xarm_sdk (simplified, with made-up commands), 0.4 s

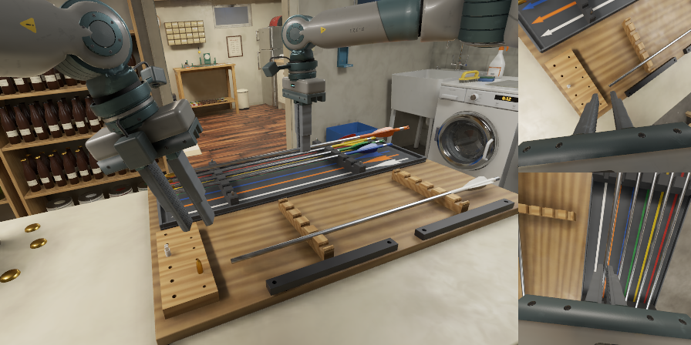R 735 -329 118, -2 0 -100, 98 -22 -2, 8. L 571 23 136, -5 -29 -96, -57 -78 27, 26. Base. Camera 202 128 373, 78 -47 -42, -54 -84 -7
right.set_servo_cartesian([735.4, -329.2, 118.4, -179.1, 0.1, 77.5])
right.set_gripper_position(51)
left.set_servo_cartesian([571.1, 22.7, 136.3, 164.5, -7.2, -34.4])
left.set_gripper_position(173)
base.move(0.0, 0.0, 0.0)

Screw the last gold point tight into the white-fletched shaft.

right.set_servo_cartesian([747.5, -325.0, 66.9, -179.8, -0.3, 78.0])
right.set_gripper_position(0)
left.set_servo_cartesian([567.6, 31.9, 100.1, 179.7, -0.1, -12.6])
base.move(0.2, -0.1, 0.0)
